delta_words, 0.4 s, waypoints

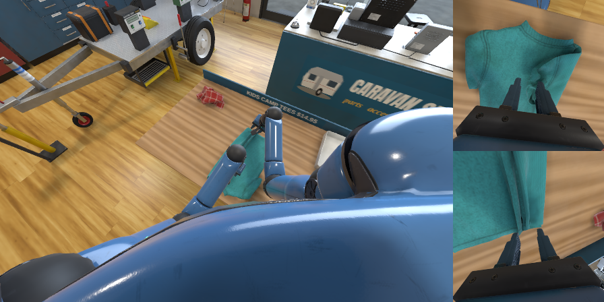R 177 737 543, -17 93 34, -80 -33 51, 36. L 32 735 273, -3 100 6, -85 -5 53, 32. Base. Head -18 62. Camera 807, 0 88 47, 100 0 0

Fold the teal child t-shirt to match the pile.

R right 5 up 21 near 6 tipnear 8 tipright 10 L right 2 up 20 near 1 tipnear 1 tipright 2 open 8 B500500500
